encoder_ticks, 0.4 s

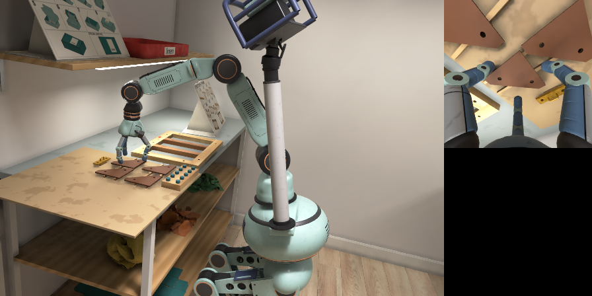R joints -18 16 87 -4 64 -2, 495 152 50, 0 1 -100, 93 37 0, 89, tips 0 -52 147, 46 26 147, -45 26 147. Torso joints 69. Base. Camera -142 1296 534, 23 -92 -31, -95 -27 12
1842,2231,3040,2001,2776,2025,89,0,-52,147,46,26,147,-45,26,147,69,0,0,2048

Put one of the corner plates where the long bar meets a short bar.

1846,2250,3062,2000,2735,2030,89,0,-52,147,45,26,147,-45,26,147,69,0,0,2048
